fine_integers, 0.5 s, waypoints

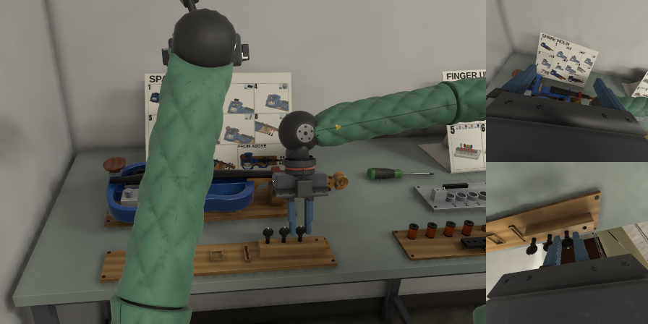R 699 129 920, -32 13 -94, -38 -92 0, 23. L 805 291 1283, 85 -39 -36, -40 -92 6, 110. Base. Camera 76 621 1503, 77 -43 -47, -48 -88 1
69856,12920,91961,-29671,5913,5303,2270,80548,29108,128270,23404,-4355,15861,11000,0,0,0

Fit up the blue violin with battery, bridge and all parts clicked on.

69936,12922,94652,-29706,5920,5171,24,80551,29093,128268,23408,-4360,15861,11000,-10,-21,-2
